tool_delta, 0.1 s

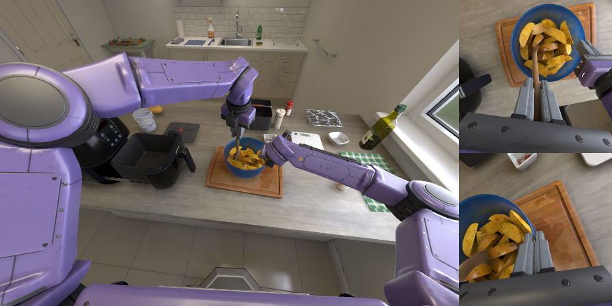R 170 520 437, 6 84 54, 92 16 -36, 5. L 29 362 418, 2 99 17, 86 6 -51, 12. Base. Head 2 48. Camera 640, 0 74 67, 100 0 0

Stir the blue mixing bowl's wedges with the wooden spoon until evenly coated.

R501499501501501501498 L508527504482503500488 B500500500 E500500
